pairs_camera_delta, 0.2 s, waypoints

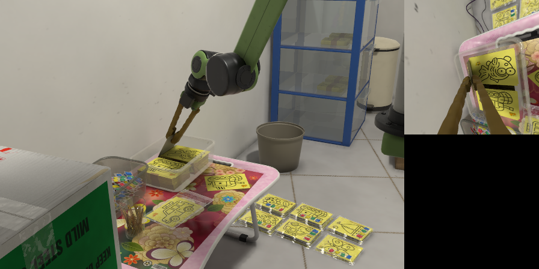R -84 5 1310, -41 72 56, 76 61 -23, 1. Camera 854, -3 -93 -38

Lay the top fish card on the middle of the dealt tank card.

position x=+0 y=-19 z=-8 rotation rx=+0.1 ry=+0.4 rz=-0.3 grip=-1
